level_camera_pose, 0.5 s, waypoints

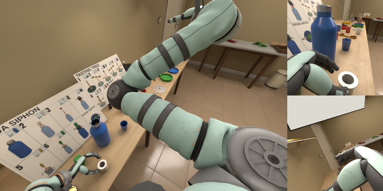R 134 48 493, -58 23 78, 76 -20 62, 81, tips 13 -10 103, 18 89 104, 3 90 105. L -194 582 168, 74 66 14, 19 0 -98, 41, tips 13 -15 104, 18 -67 106, 4 -72 105. Base. Head -32 39. Camera 644, 2 66 75, 100 -3 0
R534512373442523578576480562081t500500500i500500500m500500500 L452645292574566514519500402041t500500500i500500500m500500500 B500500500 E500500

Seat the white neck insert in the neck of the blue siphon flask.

R534512373443524579576480562081 L457650293574566514519500402052t500508500i500495500
